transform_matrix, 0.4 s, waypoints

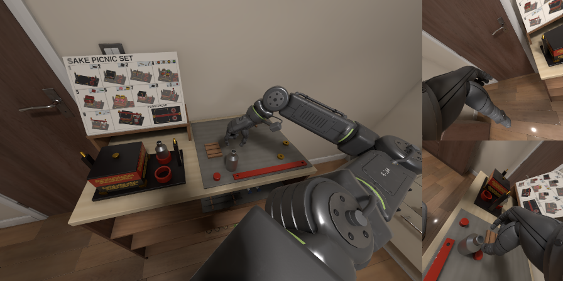R 329 -371 971, 1 1 -100, 71 71 1, 23, tips 12 15 105, 13 64 105, 5 37 62, -8 34 56, -18 33 50. L 428 341 1163, 0 0 -100, -100 0 0, 81, tips 13 10 103, 18 -89 104, 3 -90 105, -11 -90 102, -24 -88 86. Base. Head -42 43. Camera 112 -56 1331, 54 -50 -68, -67 -74 0
right matrix: -0.707 0.707 0.006 0.329 0.707 0.707 0.008 -0.371 0.001 0.010 -1.000 0.971; gripper: 0.023; thumb: 0.012 0.015 0.105; index: 0.013 0.064 0.105; middle: 0.005 0.037 0.062; ring: -0.008 0.034 0.056; little: -0.018 0.033 0.050
left matrix: 0.001 -1.000 -0.002 0.428 -1.000 -0.001 0.000 0.341 0.000 0.002 -1.000 1.163; gripper: 0.081; thumb: 0.013 0.010 0.103; index: 0.018 -0.089 0.104; middle: 0.003 -0.090 0.105; ring: -0.011 -0.090 0.102; little: -0.024 -0.088 0.086
base: 0.000 0.000 0.000
head: -0.739 0.744

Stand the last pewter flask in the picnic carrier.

right matrix: -0.711 0.703 0.004 0.328 0.703 0.711 0.001 -0.373 -0.003 0.004 -1.000 0.929; thumb: 0.013 0.014 0.105; little: -0.017 0.033 0.049
left matrix: 0.001 -1.000 -0.003 0.428 -1.000 -0.001 -0.001 0.341 0.001 0.003 -1.000 1.163
head: -0.738 0.744
